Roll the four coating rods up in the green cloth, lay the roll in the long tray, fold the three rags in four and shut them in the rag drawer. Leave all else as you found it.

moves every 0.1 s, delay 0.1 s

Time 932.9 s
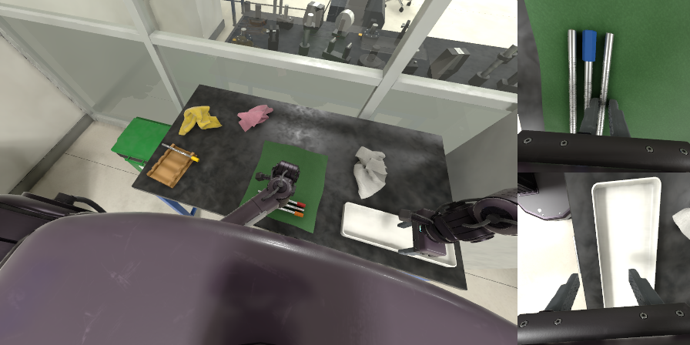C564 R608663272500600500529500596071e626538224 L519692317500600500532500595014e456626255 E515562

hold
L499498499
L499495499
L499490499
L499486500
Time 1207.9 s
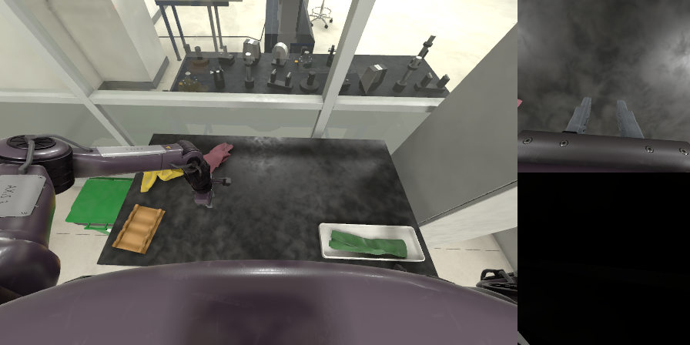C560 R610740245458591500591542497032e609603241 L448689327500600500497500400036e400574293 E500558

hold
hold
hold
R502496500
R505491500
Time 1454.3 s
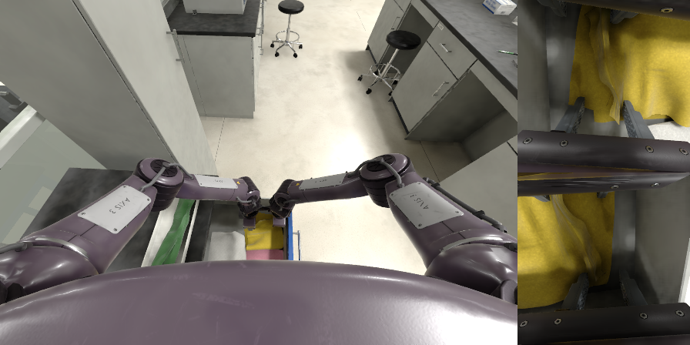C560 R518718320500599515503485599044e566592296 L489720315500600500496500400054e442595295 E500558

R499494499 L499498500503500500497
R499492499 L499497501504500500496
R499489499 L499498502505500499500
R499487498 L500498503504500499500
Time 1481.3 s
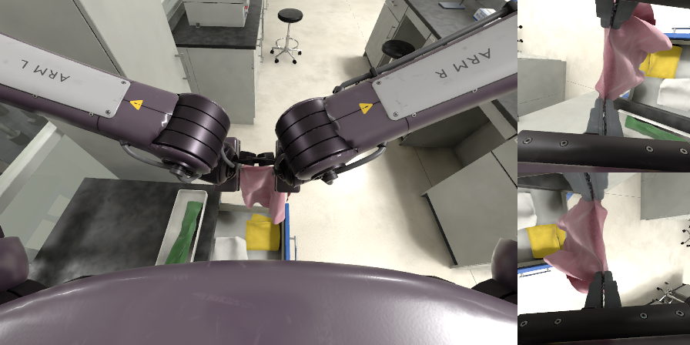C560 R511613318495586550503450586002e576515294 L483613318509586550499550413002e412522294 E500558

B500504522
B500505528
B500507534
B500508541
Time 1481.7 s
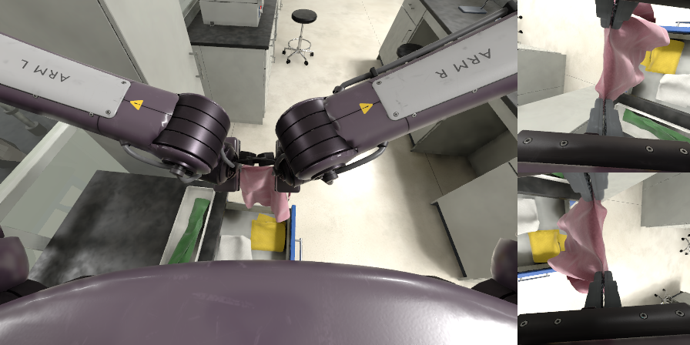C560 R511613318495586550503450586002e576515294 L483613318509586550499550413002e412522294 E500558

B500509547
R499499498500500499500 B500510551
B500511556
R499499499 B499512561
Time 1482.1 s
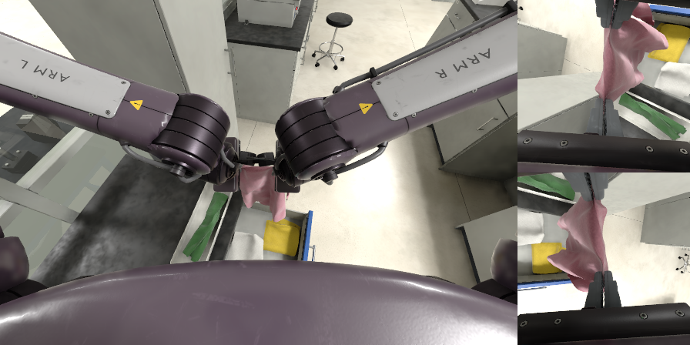C560 R511613318495586550503450587002e575515294 L483613318509586550499550413002e412522294 E500558

B499513566
B499514570
B500514573
B499515576
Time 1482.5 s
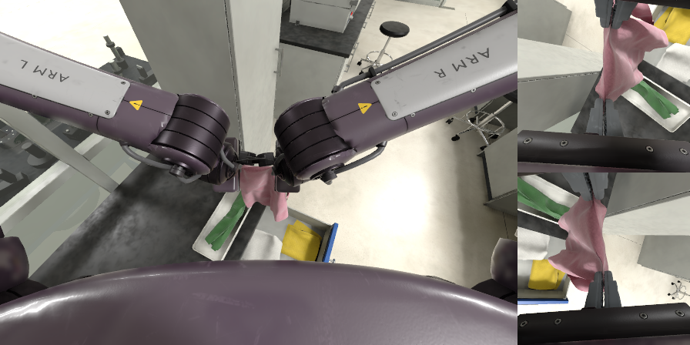C560 R511613318495586550503450587002e572515296 L483613318509586550499550413002e409521292 E500558

B499515578
B499516580
B499516581
B499516582
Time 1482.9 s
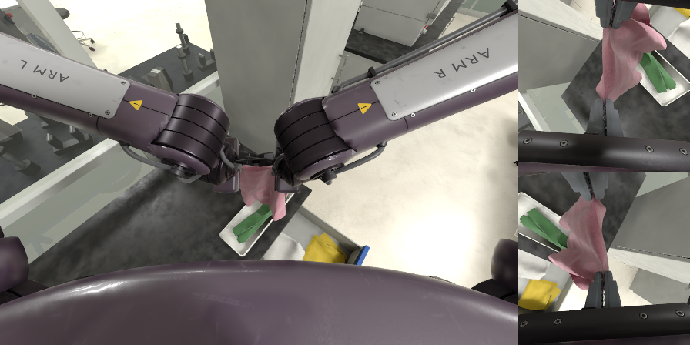C560 R511613318495586550503450587002e572515296 L483613318509586550499550413002e409521291 E500558

B499516582
B499516582
B499515581
B500515580
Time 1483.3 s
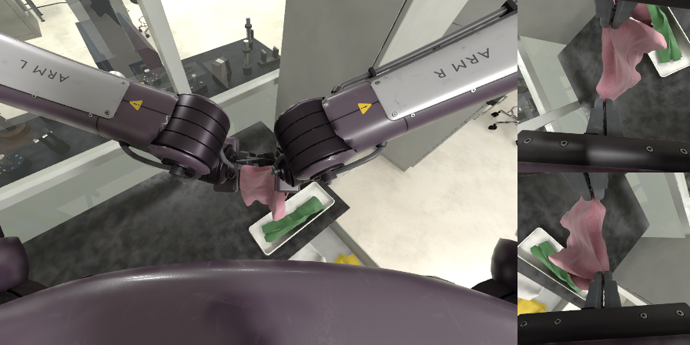C560 R511613318496586550503450587002e576515294 L483613318509586550499550413002e412521294 E500558

B500515577
B499515575
B499514571
B499513568
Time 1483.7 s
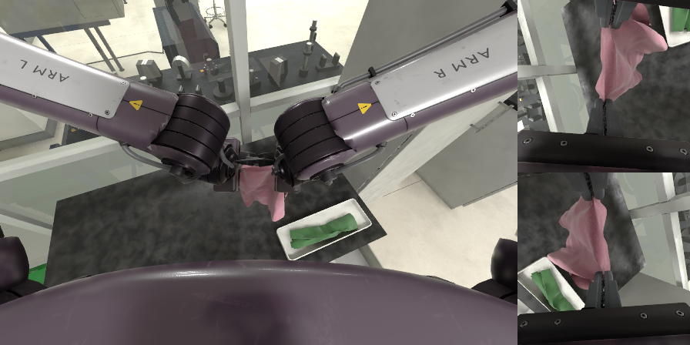C560 R511613318496586550503450587002e576515293 L483613318509586550499550413002e412521294 E500558

B500513564
B500512560
B500511555
B499509549
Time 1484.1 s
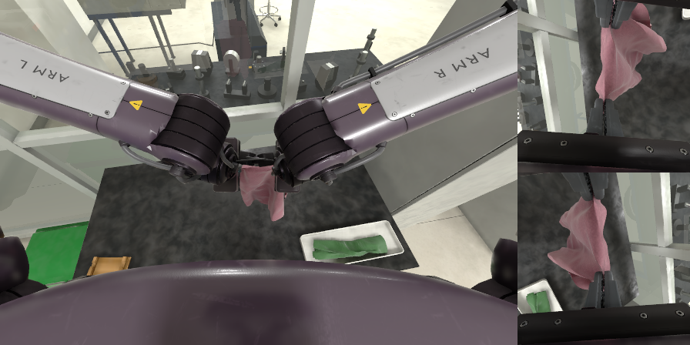C560 R511613318496586550503450586002e576515294 L484613318509586550499550413002e413522294 E500558

B500508544
B500507538
B500507532
B500505526
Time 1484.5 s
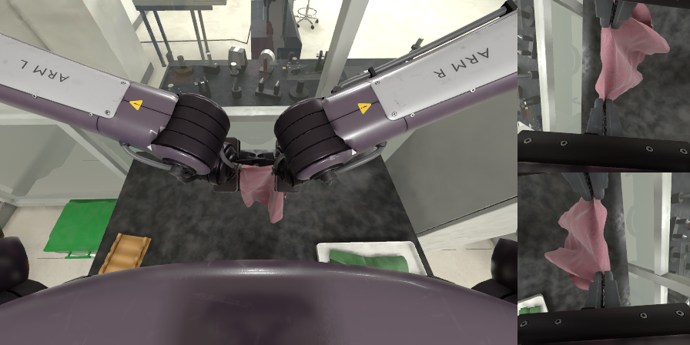C560 R511613318496586550503450586002e576515294 L484613318509586550499550413002e413522294 E500558

B500504519
B500502513
hold
hold
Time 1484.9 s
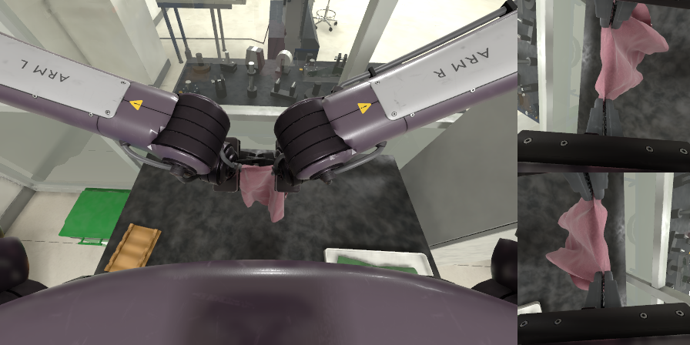C560 R512613318496586550503450587002e576515294 L484613318509586550499550413002e413522294 E500558

hold
hold
hold
hold
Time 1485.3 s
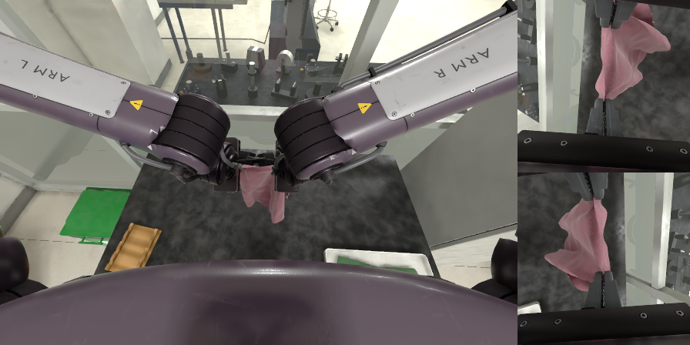C560 R511613318495586550503450586002e575515294 L483613318509586550499550413002e412522294 E500558

hold
hold
hold
hold
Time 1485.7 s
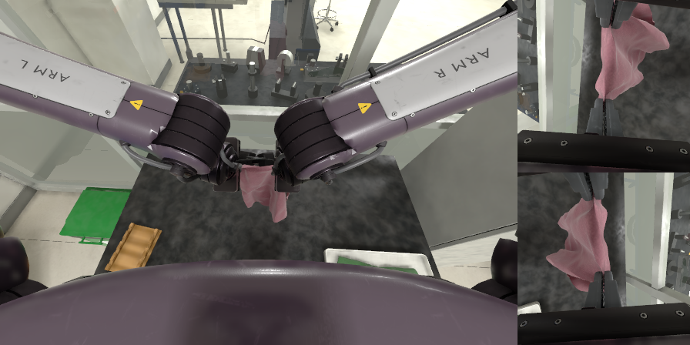C560 R511613318496586550503450587002e576515294 L483613318509586550499550413002e412522294 E500558

hold
hold
hold
hold
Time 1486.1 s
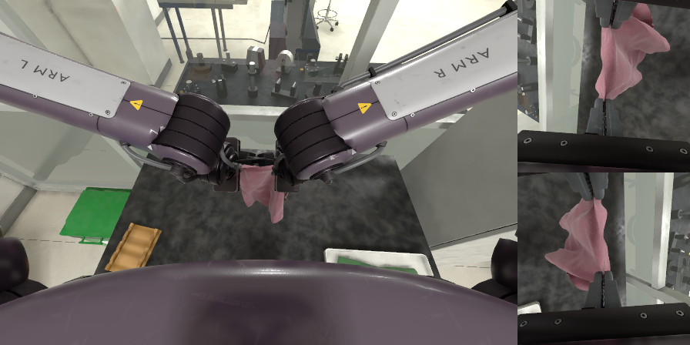C560 R511613318495586550503450586002e576515294 L483613318509586550499550413002e412522294 E500558

hold
hold
hold
hold
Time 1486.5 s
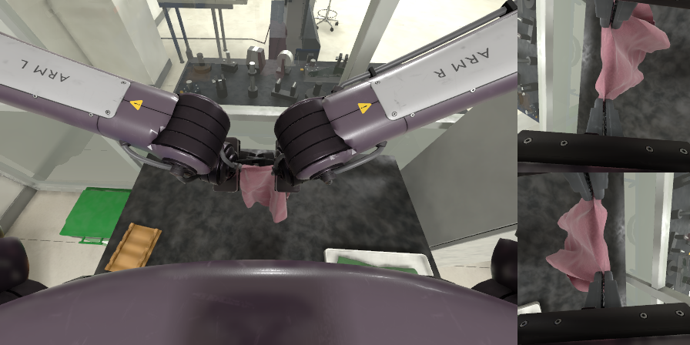C560 R511613318495586550503450586002e576515294 L483613318509586550499550413002e412522294 E500558

hold
hold
hold
hold
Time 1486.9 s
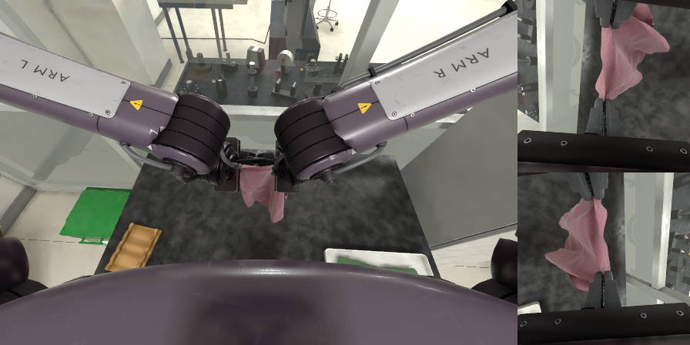C560 R511613318495586550503450586002e576515294 L483613318509586550499550413002e412522294 E500558

hold
hold
hold
hold
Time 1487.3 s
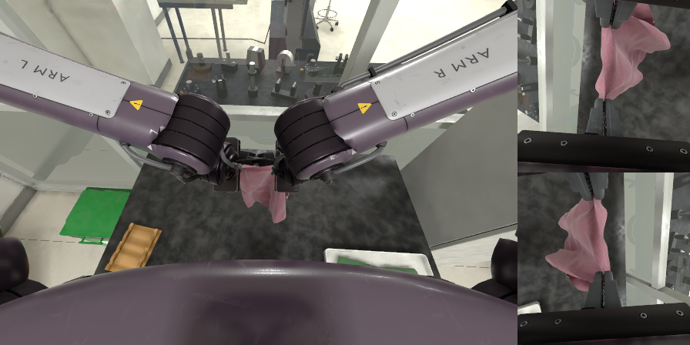C560 R511613318495586550503450586002e576515294 L483613318509586550499550413002e412522294 E500558

hold
hold
hold
hold
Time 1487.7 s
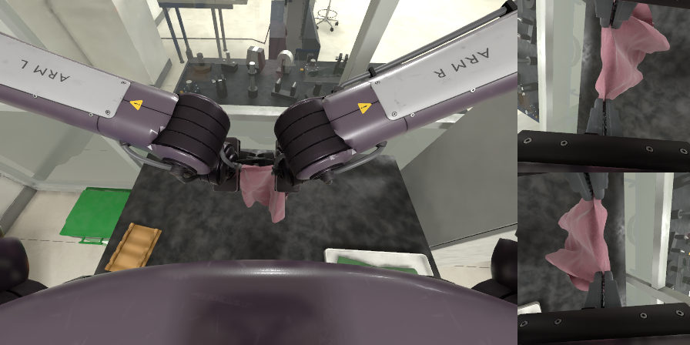C560 R511613318495586550503450586002e576515294 L483613318509586550499550413002e412522294 E500558

hold
hold
hold
hold
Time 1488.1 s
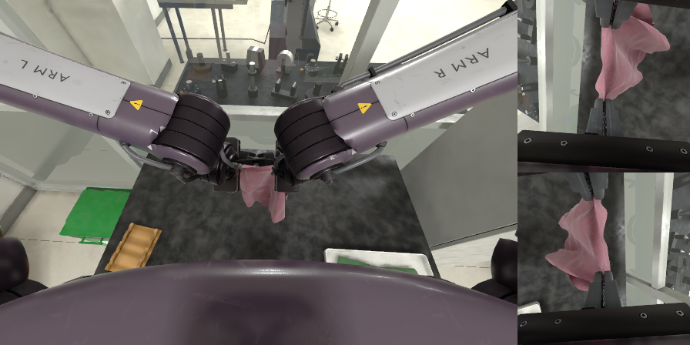C560 R511613318495586550503450586002e576515294 L483613318509586550499550413002e412522294 E500558

hold
R500500499500499501500 L500498499
R499502499499498503500 L500497499
R498504498498497506500 L501495499
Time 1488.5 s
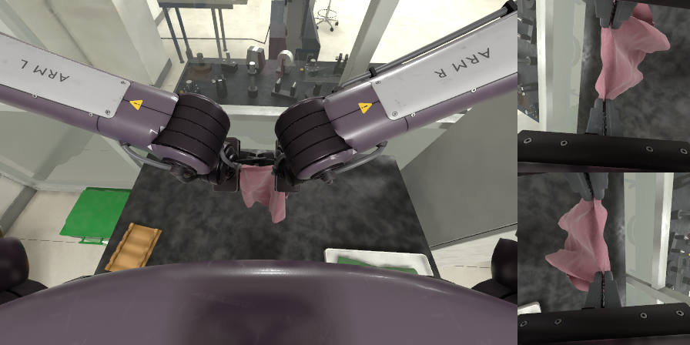C560 R511614318494586550503450587002e578516294 L483613318509586550499550413002e412521294 E500558

R498506498497496509500 L501492499500501500500
R497508499495494512500 L501490499
R496508499495493513500 L501490500
R495507499495494513500 L501490500
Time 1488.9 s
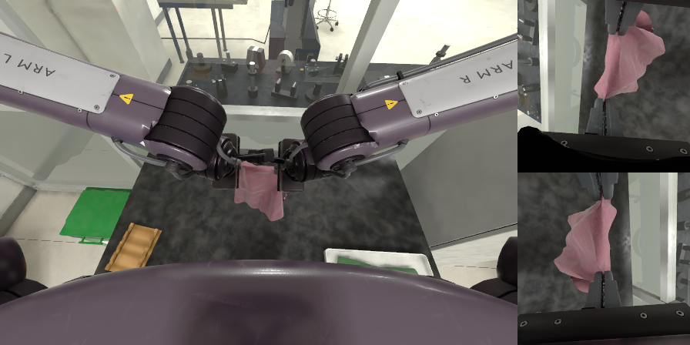C560 R510616318480587545503455589002e589522291 L483610319510586550498550413002e411520293 E500558

R494506499495494514500 L501489500500501500500
R493505499495494514500 L500489500
R492504499495494514500 L499489500
R491504500495495513500e519518487 L499489500
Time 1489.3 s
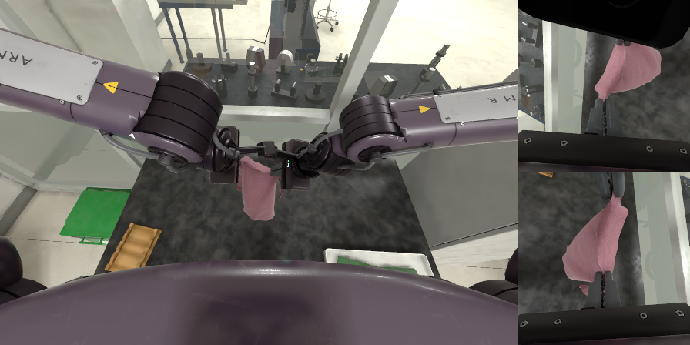C560 R507620318456583534503464593002e607535283 L484605319510586549497550413002e408518291 E500558

R490504501495496513500e512515491 L500489500
R490503500495496512500 L500490500e500492495
R491502500496496510500 L500491499e501489494
R494501499497497507500 L500493499e501490494
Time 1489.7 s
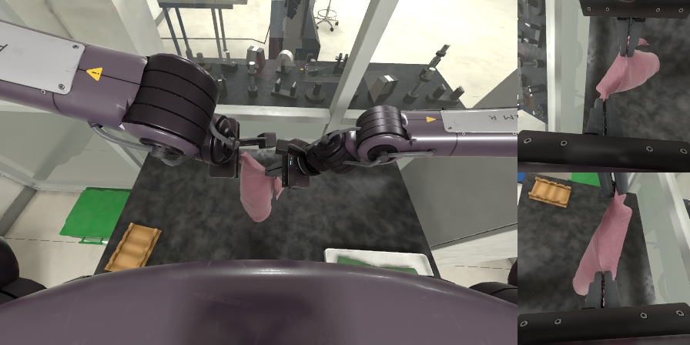C560 R503621319439575525504471596002e612541279 L484601320510586549497550413002e409515289 E500558

R496501498498498504500 L500495499e501493495
R498501498 Le500496497
R499501498499500500500
hold
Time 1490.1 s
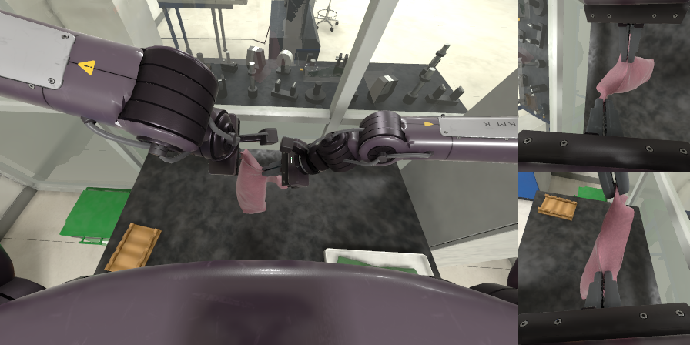C560 R501621320433571522503473596002e612543279 L484599320510586549497550413002e409512287 E500558

hold
R500501498499500499516
R501501498499500499534
R501500498
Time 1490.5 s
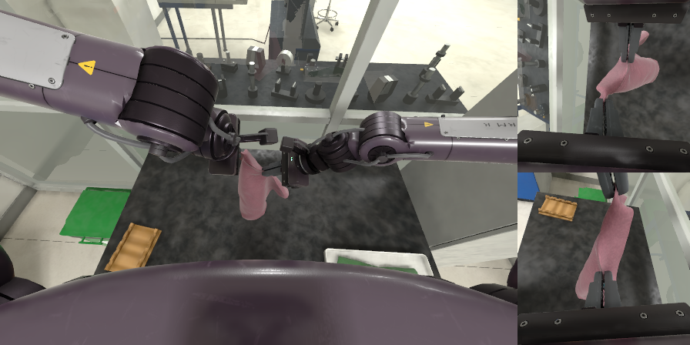C560 R501621319433571522503474596002e613543278 L484600320510586549497550413002e409512287 E500558

R501500498500500499540
R500499497500500499540
R500498497500500499530 L499499498
R502499498499500501500
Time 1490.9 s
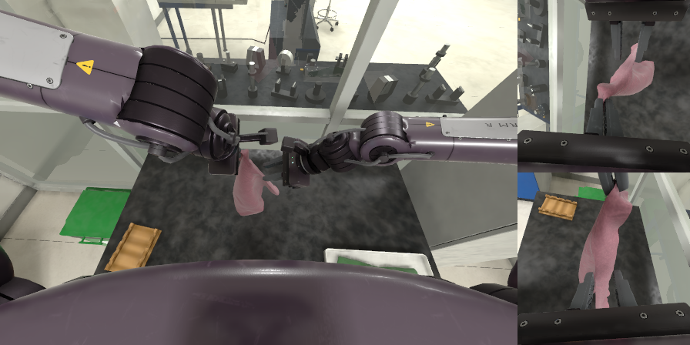C560 R502621319433571522503474596035e613543278 L484599320510586550497550413002e409512287 E500558

R506501499498499503500 L499499498
R513503498497499506500 L500498498
R519505498496498509500 L500497498
R522507498495498510500e515518477 L500496498
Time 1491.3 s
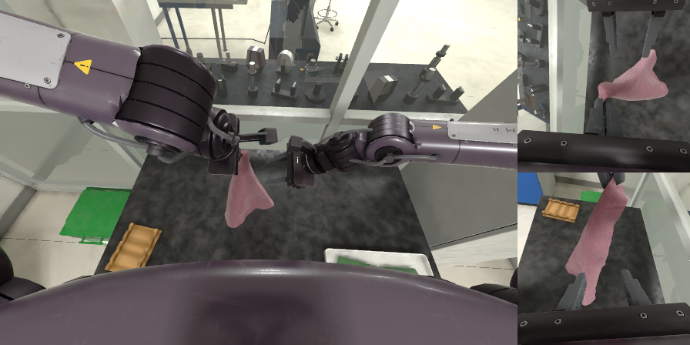C560 R505621319430569519504477597050e617545274 L484599320510586549497550413002e409512287 E500558

R523509497495498510504 L500496499
R522512497495498509500
R520515498496499508508 L498498499
R519517498496500507500 L498498499
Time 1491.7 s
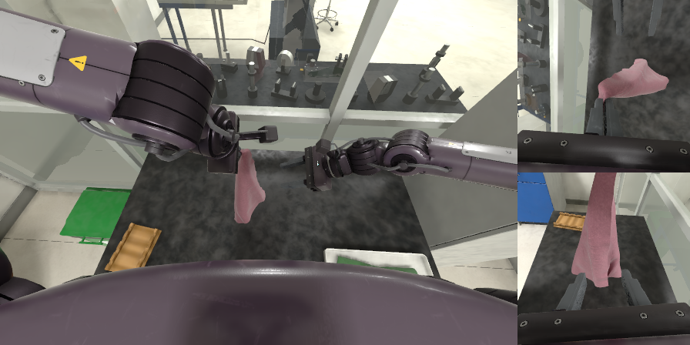C560 R515626319420559512503485599050e622552264 L484598320510586549497550413002e408512287 E500558

R519519497496500507504e502512492
R519521497496499507500e501514495 L499498499
R518522497496499507504e499512501
R516524497496500506500e497509506 L499498498
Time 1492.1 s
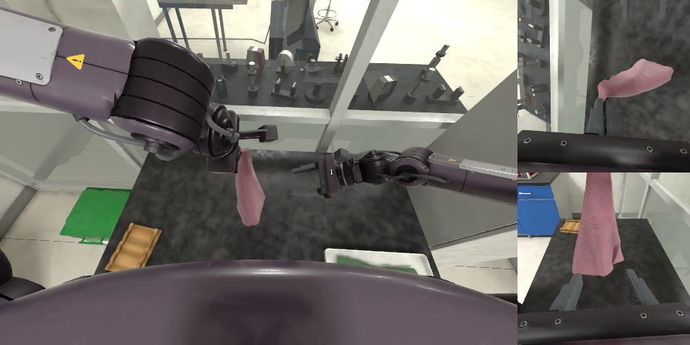C560 R524635318414550508504492600063e624557260 L484597320510586549497550413002e408511286 E500558

R514526497497500506500e495511510
R511526497497499506500e494513511 L498499499
R509523497497499505503e493514512
R505516498498500504500e495510508
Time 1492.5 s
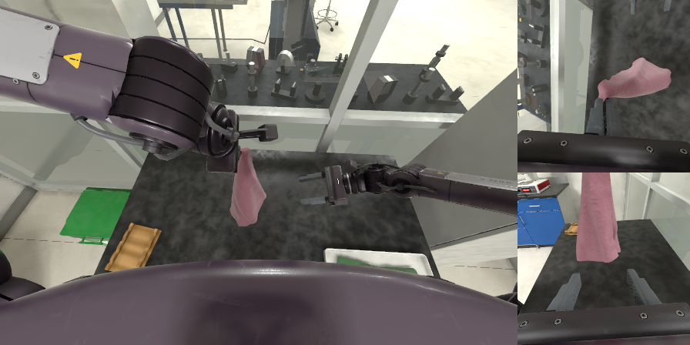C560 R531646317409541504503498600067e622562263 L484597320510586549497550413002e408511286 E500558

R503510499e496506507 L499499498
R501504499e498504503
R499500498500500500500e499503501
R499499498e499500502
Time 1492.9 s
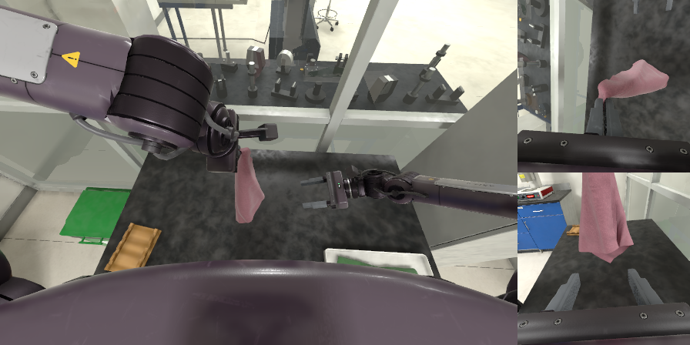C560 R533651317407538503503500600070e621564265 L484597320510586549497550413002e408511286 E500558

hold
hold
hold
hold
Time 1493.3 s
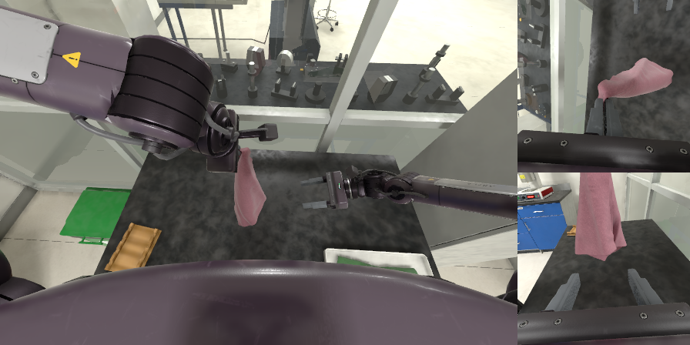C560 R533651317407538503503500600070e621564265 L484597320510586549497550413002e408511286 E500558

L498499498
hold
R498498499 L498499498
hold
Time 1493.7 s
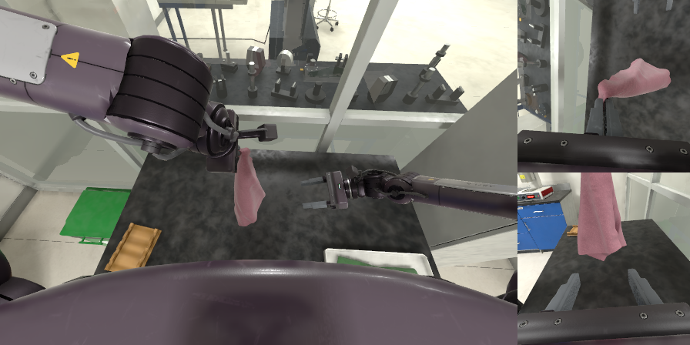C560 R533651317407538503503500600070e621564265 L484597320510586549497550413002e408511286 E500558

R499499499
hold
hold
hold
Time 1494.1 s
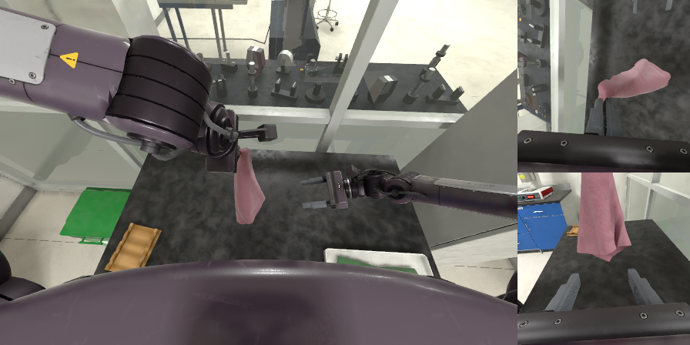C560 R533651317407538503503500600070e621564265 L484597320510586549497550413002e408511286 E500558

hold
hold
hold
hold
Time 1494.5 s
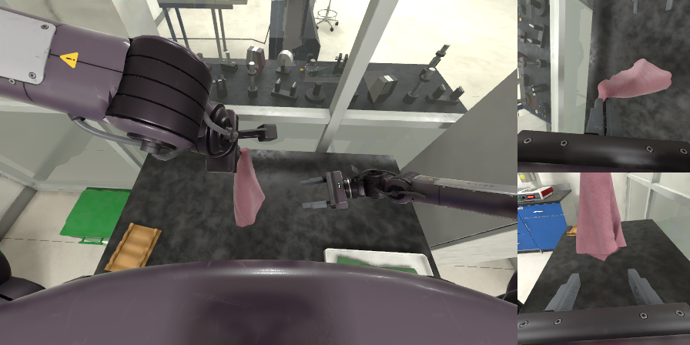C560 R533651317407538503503500600070e621564265 L484597320510586549497550413002e408511286 E500558

hold
hold
hold
hold
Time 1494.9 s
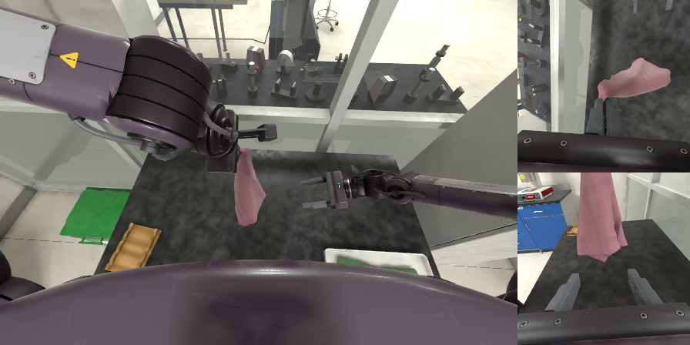C560 R533651317407538503503500600070e621564265 L484597320510586549497550413002e408511286 E500558

hold
hold
hold
hold
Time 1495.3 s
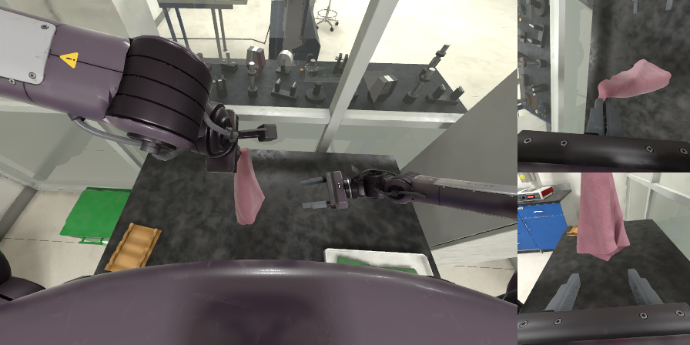C560 R533651317407538503503500600070e621564265 L484597320510586549497550413002e408511286 E500558

hold
hold
hold
hold
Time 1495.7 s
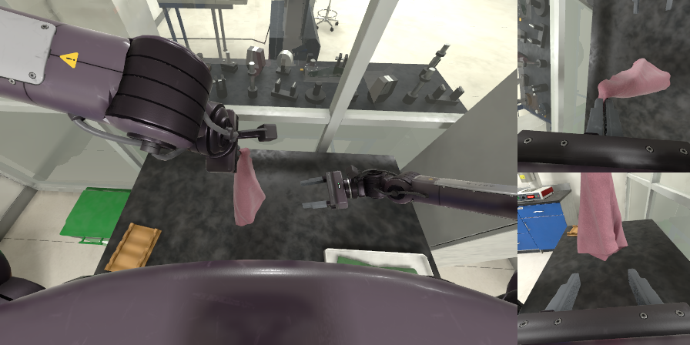C560 R533651317407538503503500600070e621564265 L484597320510586549497550413002e408511286 E500558

hold
hold
hold
hold
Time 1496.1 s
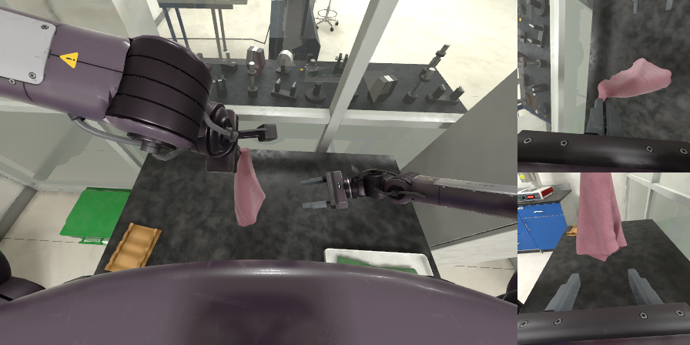C560 R533651317407538503503500600070e621564265 L484597320510586549497550413002e408511286 E500558

hold
hold
hold
hold
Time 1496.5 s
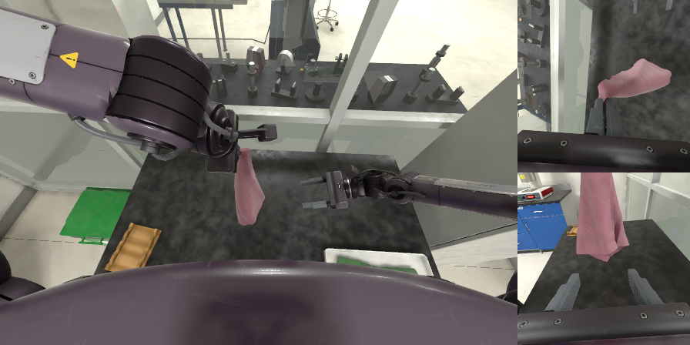C560 R533651317407538503503500600070e621564265 L484597320510586549497550413002e408511286 E500558

hold
hold
hold
hold
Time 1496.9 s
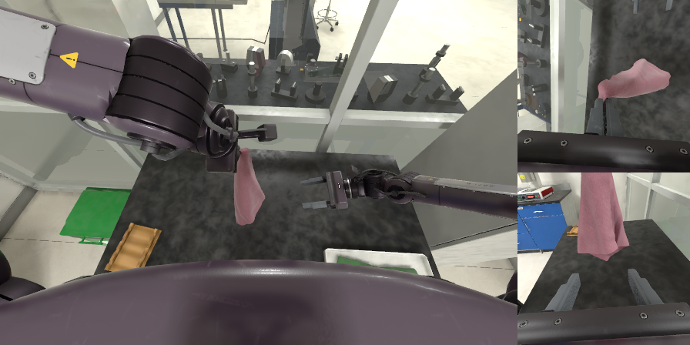C560 R533651317407538503503500600070e621564265 L484597320510586549497550413002e408511286 E500558

hold
hold
hold
hold
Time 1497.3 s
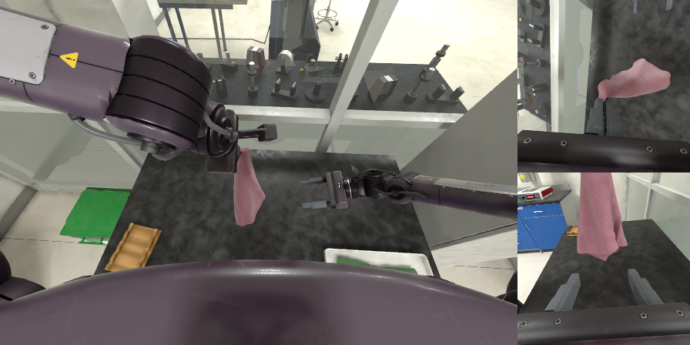C560 R533651317407538503503500600070e621564265 L484597320510586549497550413002e408511286 E500558

hold
hold
hold
hold
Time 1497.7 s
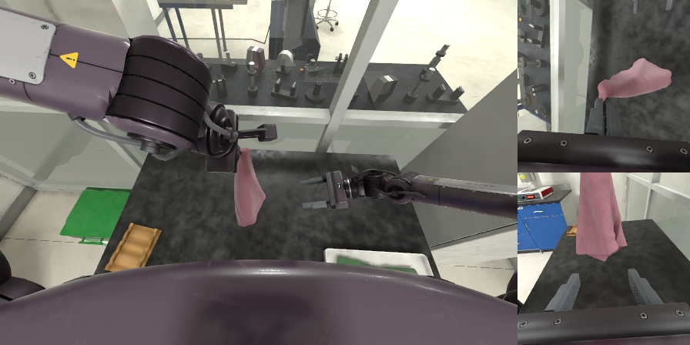C560 R533651317407538503503500600070e621564265 L484597320510586549497550413002e408511286 E500558

hold
hold
hold
hold
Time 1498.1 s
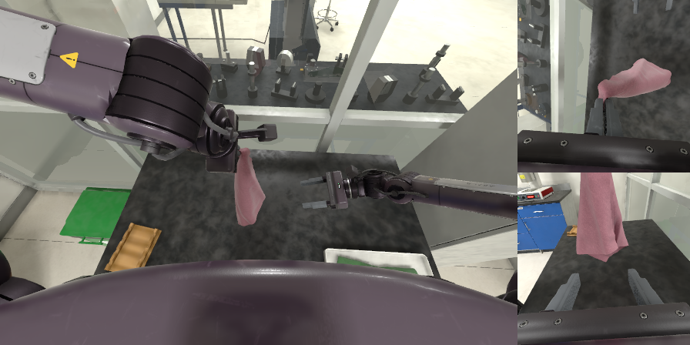C560 R533651317407538503503500600070e621564265 L484597320510586549497550413002e408511286 E500558

hold
hold
hold
hold
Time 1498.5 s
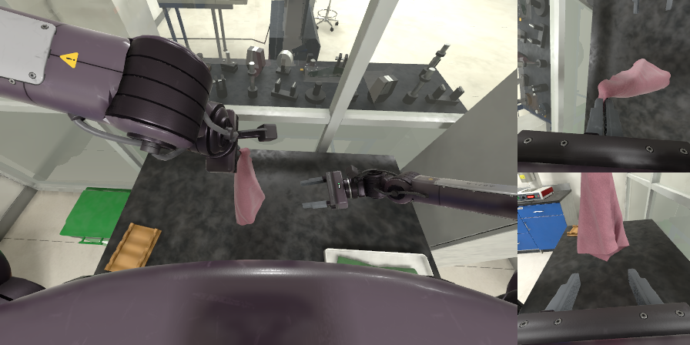C560 R533651317407538503503500600070e621564265 L484597320510586549497550413002e408511286 E500558

hold
R503498498500500499500 L503499497
R508497497500500497496 L509499495
R517495494500500495500 L518500492500500499500
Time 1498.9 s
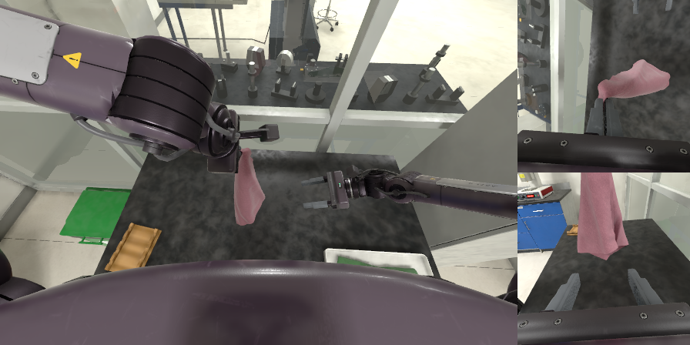C560 R534651317408539503503500600070e621564264 L485597319510586549497550413002e409511286 E500558

R524493492499500493492e508490483 L525501490
R529492492499500491500e509491480 L530503488499501499500
R530492491500500490496 L532505487499501498500
R528492492500500490500 L529507488499501498500
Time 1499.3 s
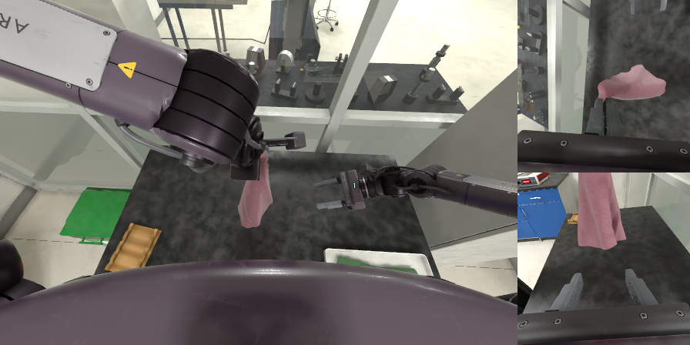C560 R545648314413549503504500600057e624559256 L497598315512587548497549413002e420509290 E500558

R525493492499500490496 L525507489499501498500
R522494492499499489500 L521508491e526501506
R520495492500499489496 L518510491499501498500e523502504
R517495492500500489500 L513511491
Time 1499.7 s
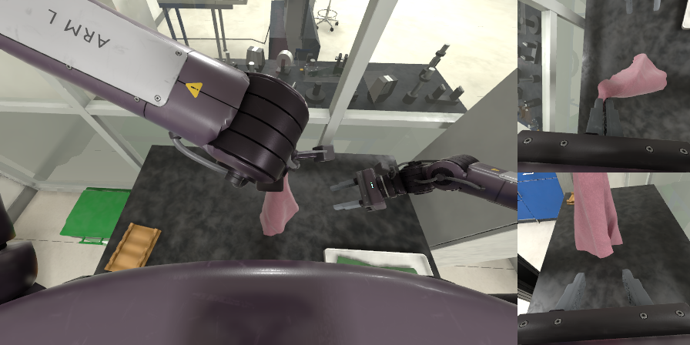C560 R557645311422563503503500600049e627556247 L508602311514587547497548412002e433510294 E500558

R515497493499500489500 L510513492499501498500
R512498493499500488500 L507520493498501498500
R511498493500500488495 L504527494497501498500
R509499493500499487500 L502529494497501498500
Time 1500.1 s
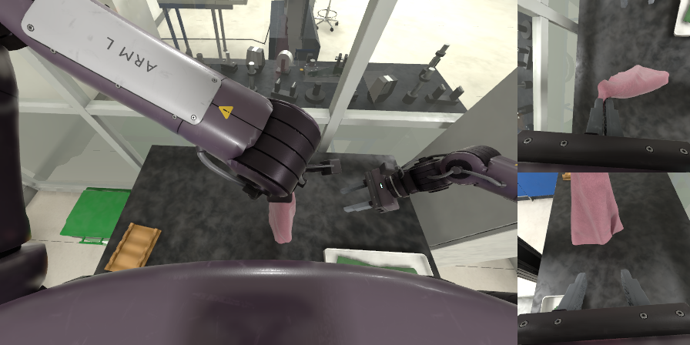C560 R564644308434575502504500600045e628555242 L513610309517588545497546411002e439513297 E500558

R507500495499499487500 L501527494497501498500
R503500496499500489500 L497519495
R499500498500500491500 L492510497498500499500
R496500499500500493500 L484505498497500499500e482501500
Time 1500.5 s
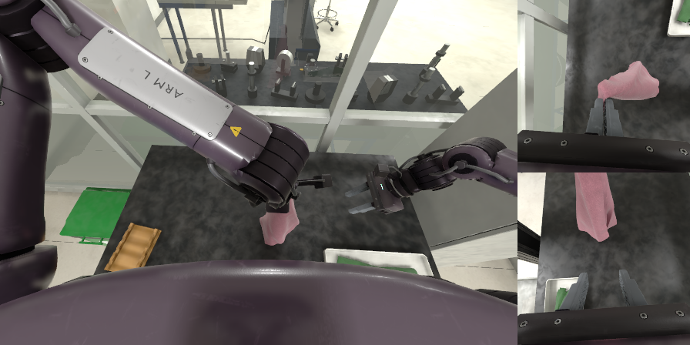C560 R567645306449586501503500600045e628555240 L513620307519589541497543410002e440520300 E500558

R494501499500500494497 L475503498497500499500
R492501499500500494500 L469501498497500499500
R491501499500500493496 L465502499497500499500
R490502499500500493500 L463502500498501499500
